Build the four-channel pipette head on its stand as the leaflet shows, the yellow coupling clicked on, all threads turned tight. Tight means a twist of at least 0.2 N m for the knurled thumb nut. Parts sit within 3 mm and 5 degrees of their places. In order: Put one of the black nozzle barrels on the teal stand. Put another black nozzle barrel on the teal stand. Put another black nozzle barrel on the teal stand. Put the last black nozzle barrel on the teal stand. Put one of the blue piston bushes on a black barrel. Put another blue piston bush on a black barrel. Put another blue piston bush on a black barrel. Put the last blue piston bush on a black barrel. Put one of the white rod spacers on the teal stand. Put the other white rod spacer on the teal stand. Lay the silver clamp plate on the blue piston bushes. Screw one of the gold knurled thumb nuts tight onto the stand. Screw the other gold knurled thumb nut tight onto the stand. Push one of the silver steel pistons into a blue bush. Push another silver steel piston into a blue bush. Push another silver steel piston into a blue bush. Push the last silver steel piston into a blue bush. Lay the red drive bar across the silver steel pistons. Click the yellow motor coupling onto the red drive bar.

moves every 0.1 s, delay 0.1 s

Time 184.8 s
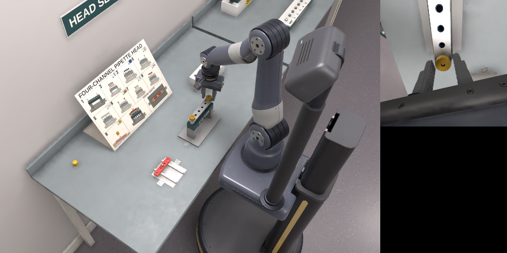C553 R522782505500600500403500525034e560664457

R500500500499445499500
R500500500500444500500
R501500500500445500500
R501499500500445500500
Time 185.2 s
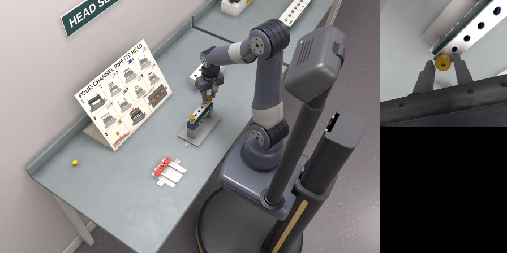C553 R522782505500600500417500444034e559664458

R500499500500445500500
R500500500500444500500
R500500500500444499500
R501500500500444499500
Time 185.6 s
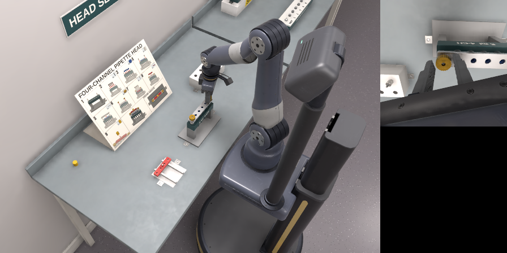C553 R522782505500600500485500401034e560664457

R501500500500444500500
R501500500500445500500
R500499500500449500500
R500499500500470500500
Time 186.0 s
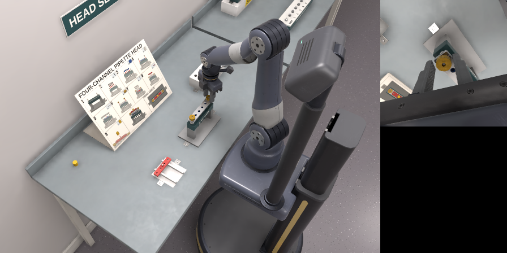C553 R522782505500600500563500422034e560664457

hold
R501500500500499500500
R500500500500500500466
R500500500
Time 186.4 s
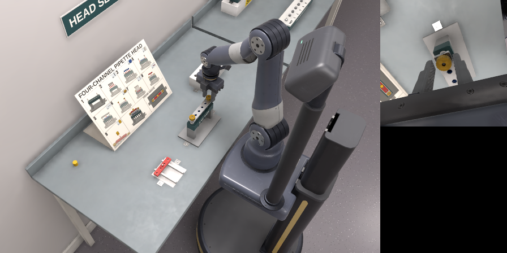C553 R522782505500600500575500434034e560664457

hold
hold
R500500501500505500500
R500500501500526500500
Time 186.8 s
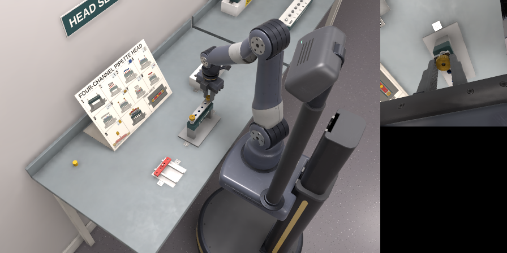C553 R522782504500600500575500434024e560664457

R500500501500546500500
R500500500500554500500
R500500500501556500500
R500500500501555500500
